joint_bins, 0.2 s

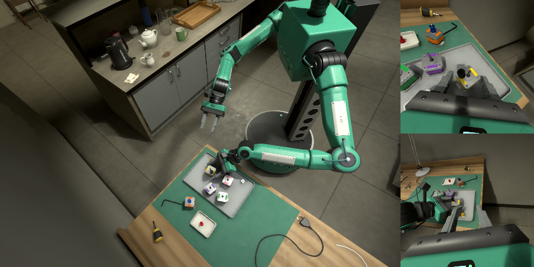R joints 66 -16 -70 69 -139 49 21, 611 377 984, 41 73 -55, 87 -50 -2, 45. L joints 2 65 -12 105 -149 44 42, 613 533 837, 77 12 -62, 15 -99 0, 68. Torso joints 609. Camera 608 938 1735, 4 -58 -81, -99 6 -10

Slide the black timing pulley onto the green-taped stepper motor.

128 128 128 128 128 128 128 104 128 128 128 128 127 128 128 66 128
